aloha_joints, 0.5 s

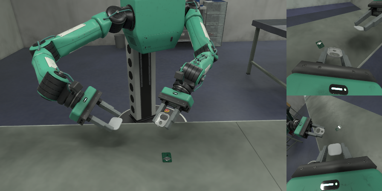R joints 40 72 -38 79 -55 62 -44, 641 -503 102, 47 68 -57, 62 -71 -34, 47. L joints 61 -19 -56 48 58 -47 157, 689 -349 68, 28 -77 -58, -94 -34 0, 42. Torso joints 512. Camera 1183 -674 483, -78 41 -47, 48 88 -3
[1.059, -0.333, -0.969, 0.837, 1.013, -0.812, 2.747, 0.38, 0.689, 1.251, -0.660, 1.384, -0.957, 1.075, -0.764, 0.42, 0.512]

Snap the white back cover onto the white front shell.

[1.060, -0.333, -0.970, 0.837, 1.012, -0.812, 2.747, 0.29, 0.812, 1.172, -0.763, 1.542, -1.142, 0.861, -0.149, 0.34, 0.512]
